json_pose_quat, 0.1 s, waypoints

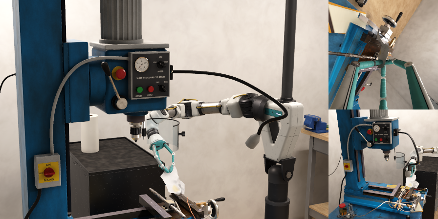R 543 -170 1113, 7 78 -63, 6 62 78, 1, tips 0 -8 199, 5 3 198, -5 3 198. Base. Camera 1735 1716 1847, -52 -83 -19, -85 52 1
{"arm": {"position": [0.543, -0.170, 1.113], "rotation": [0.019, 0.043, 0.901, 0.432], "gripper": 0.001, "thumb": [0.000, -0.008, 0.199], "index": [0.005, 0.003, 0.198], "middle": [-0.005, 0.003, 0.198]}, "base": [0.000, 0.000, 0.000]}

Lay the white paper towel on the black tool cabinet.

{"arm": {"position": [0.542, -0.197, 1.117], "rotation": [0.036, 0.089, 0.905, 0.414], "gripper": 0.000, "thumb": [0.000, -0.007, 0.198], "index": [0.004, 0.002, 0.198], "middle": [-0.004, 0.002, 0.198]}}
